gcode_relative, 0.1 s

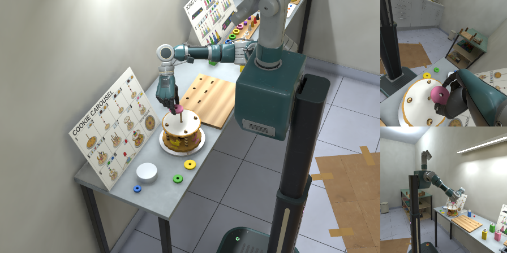R 440 -146 189, -20 -5 -98, -21 98 -1, 28, tips 15 17 124, 15 75 125, 7 45 63, -11 43 56, -22 42 51. Base. Camera -202 1114 1530, 29 -63 -72, -92 -40 -2

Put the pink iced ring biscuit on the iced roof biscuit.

G91 G1 X-2.0 Y-0.6 Z0.7 A0.0 B0.0 C0.0 S13.0
